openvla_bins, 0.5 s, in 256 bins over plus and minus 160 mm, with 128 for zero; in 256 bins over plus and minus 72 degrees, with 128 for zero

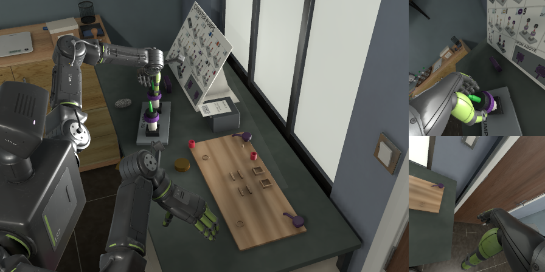R -35 216 1132, 0 76 65, 99 10 -11, 96, tips 15 -12 123, 21 106 124, 4 106 125, -13 107 122, -28 104 102. L -198 -187 1840, -1 75 66, 34 62 -70, 49, tips 15 -15 124, 21 -79 125, 4 -79 125, -13 -80 122, -28 -81 109. Base. Camera 1183, 0 -76 -65

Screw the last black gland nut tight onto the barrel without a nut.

129 128 128 128 128 128 255 128 128 128 128 128 128 128 128 128 128 128 128 128 128 128 129 129 128 128 82 88 131 128 128 128 128 128 128 128 128 128 128 128 128 128 128 128 128 128 128
